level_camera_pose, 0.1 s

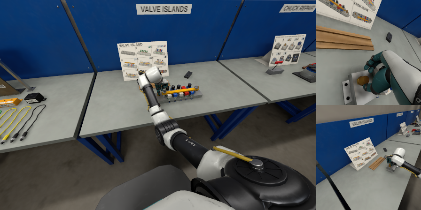R 21 506 600, 1 100 -1, 46 0 89, 32, tips 5 19 124, 24 66 125, 6 66 125, -10 40 66, -21 39 60. Base. Head -23 46. Camera 571, 1 74 67, 100 -2 0
R505627400501600499546500589032t500500500i500500500m500500500r500500500l500500500 B500500500 E500500

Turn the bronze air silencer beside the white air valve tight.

R501627400500600500546500589022t514511499r499501500
